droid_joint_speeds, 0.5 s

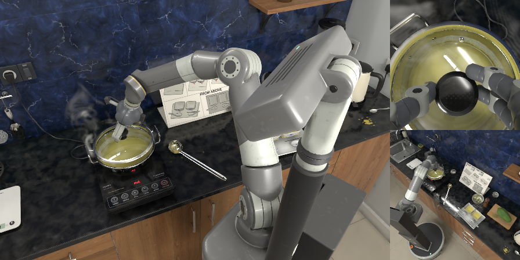R joints 39 37 48 95 -37 44 69, 727 0 229, 36 17 -92, 41 -91 0, 45, tips 0 -34 175, 30 22 178, 0 35 178, -30 100 174. Torso joints 862. Base. Camera -147 517 1086, 50 -56 -66, -75 -66 -1

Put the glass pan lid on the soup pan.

[-0.03, 0.05, -0.05, 0.03, -0.01, -0.10, 0.05, 0.80, 0.000, 0.000, 0.000, 0.000, 0.000, 0.000, 0.000, 0.000, 0.000, 0.000, 0.000, 0.000, 0.000, 0.000, 0.000, 0.000]
